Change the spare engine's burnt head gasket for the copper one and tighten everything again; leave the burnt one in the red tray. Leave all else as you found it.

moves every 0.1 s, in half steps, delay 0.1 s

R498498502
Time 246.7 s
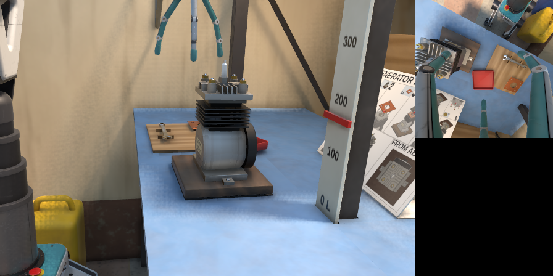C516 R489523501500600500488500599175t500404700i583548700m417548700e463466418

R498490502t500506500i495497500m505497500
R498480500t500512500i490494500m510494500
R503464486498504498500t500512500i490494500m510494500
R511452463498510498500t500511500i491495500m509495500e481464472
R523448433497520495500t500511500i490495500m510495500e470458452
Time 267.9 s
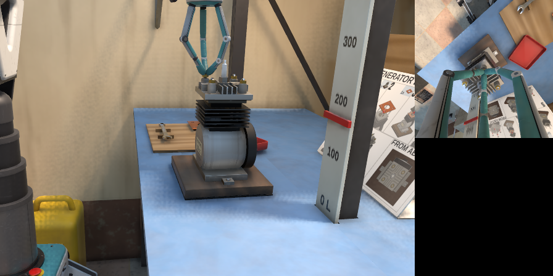C516 R499530474506600496580497561001t500494697i506504697m494504698e454471399

Rt500488504i509504503m493504502
R498500502500506500500t500496502i503501501
R498494502504548499500t500500499
R498490502507594495500t500502499
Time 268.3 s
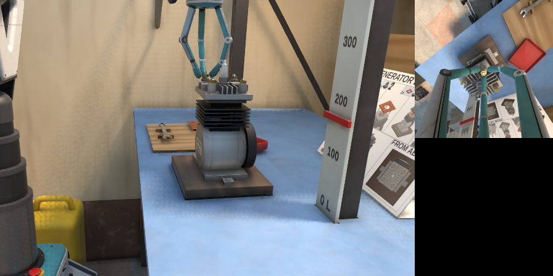C516 R499531474506600496578498563021t500482700i515508700m486508699e454471399

R498490502509630496500e495490495
R498494500509646494500i499500499m499499500
R496496501509654494500
R496498501509656494500
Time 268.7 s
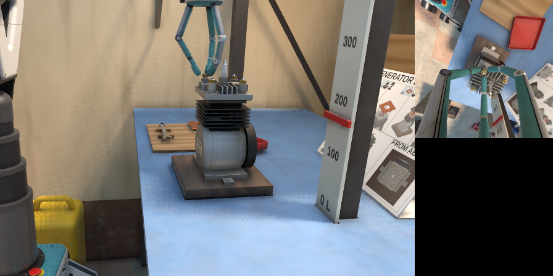C516 R499530474506600497600494497019t500484699i514508699m486508699e454469399

R498498502509656496500
R500498502509654496500e498496498
R498498502509654494500
R498498502509656494500
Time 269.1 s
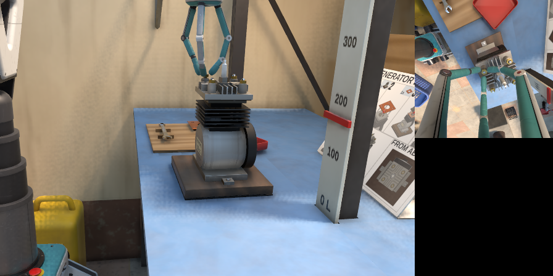C516 R498530474506600496570493429019t500484699i514508699m486508699e454469399

R497496504509656494500
R498496502509656494500e496492497
R497496504509656494500
R498498502509656494500
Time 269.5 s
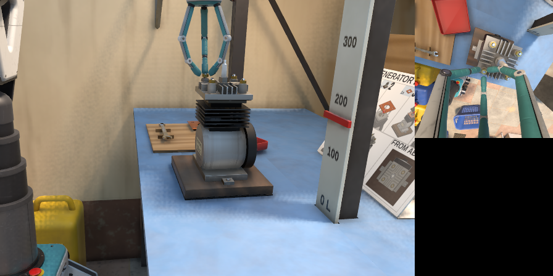C516 R498530474506600496490497401019t500484699i513508699m486508699e454468399

R496500501509654494500
R498500502509654496500e499496496
R498498502509654496500
R498496502509656494500
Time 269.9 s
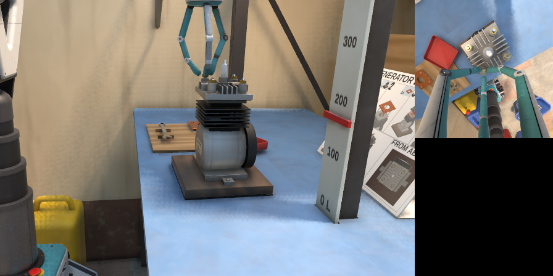C516 R498530474506600496418503443019t500484699i513508699m486508699e453467399

R497496504509656494500
R497498504509656494500e495492495
R498498502509656494500
R498498502509656496500t500502500i499499500m502499500
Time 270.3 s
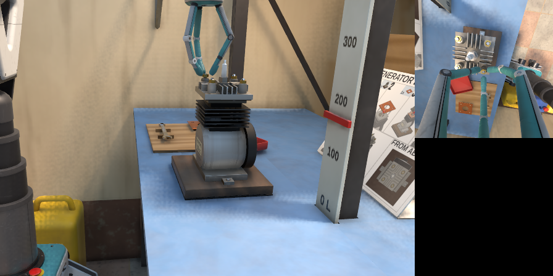C516 R498530474506600496404507527019t500484699i513508699m486508699e453466399

R498500502509656496500t500505500i497498500m504498500
R498506502509648496500m504498500
R498506502507606495500t500504500i497498500m504498500
R498504502503560496500t500501500i501500500m501500500
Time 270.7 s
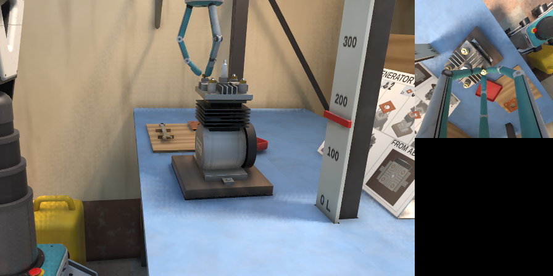C516 R498530474506600496459506591012t500488699i511506699m489506699e453465399

Rt500505498i496497498m506497497
Rt500509496i490495496m511493495
hold
hold
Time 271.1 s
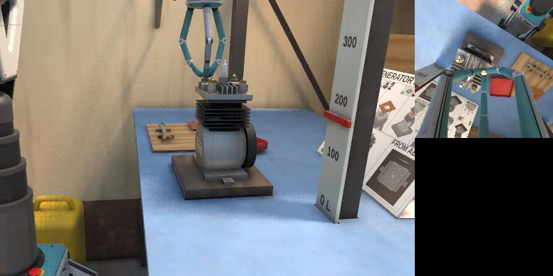C516 R499531474506600496484505599009t500489699i509505698m490506699e453465399

R497496504498452502500i492495497e498500498
R497496504495402505500
R497496504493364505500t500508498
R497498504491350504500
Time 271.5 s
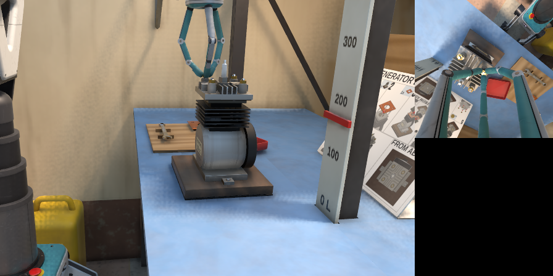C516 R499531474506600496464506593009t500489699i509505698m490505699e453464399

R497496504491346504500t500510497i490494496m512493495e499508496
R497496504491346504500t500512496i488493496m514493495
R498496502489346506500i487493495
R496496501489346506500m513492495
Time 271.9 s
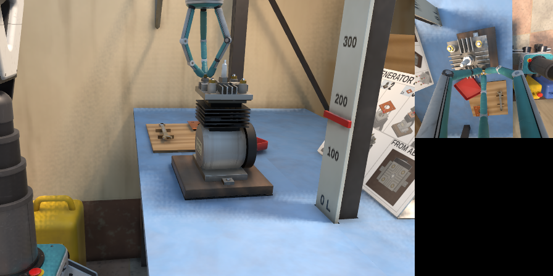C516 R499531474506600497406507534008t500489699i509505698m491505699e453466398

R495498503489344506500
R495498503491344504500i487492494e501504496
R495498503491344504500
R495496503491344504500
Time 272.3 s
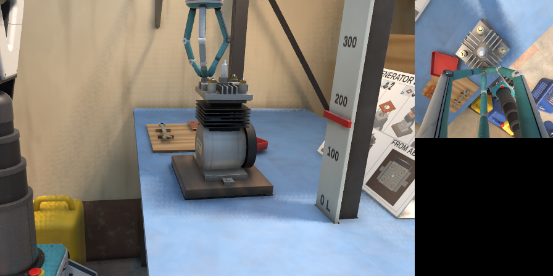C516 R499531474506600496413503450008t500489699i510505699m491505699e453467399

R497496504491344506500
R498498502491344506500
R498498502491344506500
R496498501491344504500e499508496
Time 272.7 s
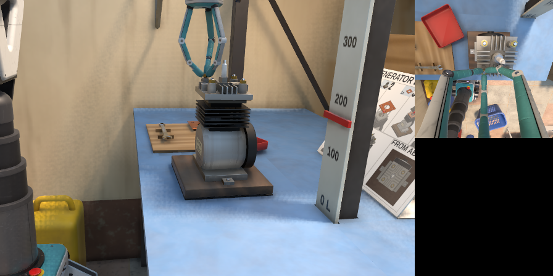C516 R499531474506600496482497402008t500490699i510505699m492506699e454468399

R495498503491344504500
R495498503491346504500
R497498504491346506500i486492494m513490494
R498496502489346506500e500506498
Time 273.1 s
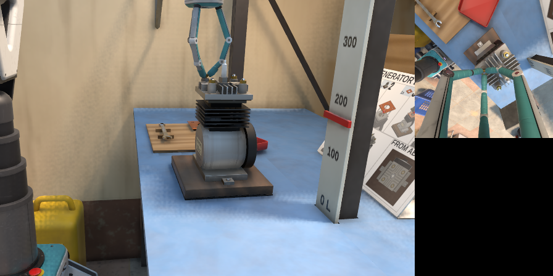C516 R499531474506600497564493423008t500491698i510506699m491506699e454469399

R498496502489344506500
R498496502491344504500
R498496502491344506500e498502498
R498498502491352504500t500507498i490493496m511493496
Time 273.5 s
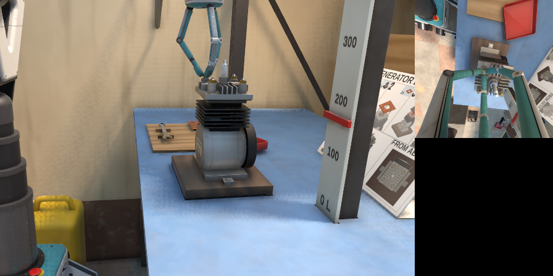C516 R499531474506600496600494500008t500490699i509506698m490505699e454470399

R497498504493392503500t500502499i497497499m504498499
Rt500500499i501500500m500501500
R498498502t500499499i502501500m500501499
Rt500499500i503501500m499501499
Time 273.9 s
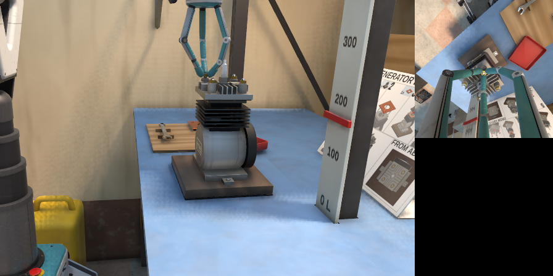C516 R499531474506600497579497561010t500489699i509506698m489506700e454470399

Rt500498500i502501500m499501500
R498496502500508500500m499501500
R498492502502548498500t500499500
R498490502505594497500t500499500i501500500m499501500
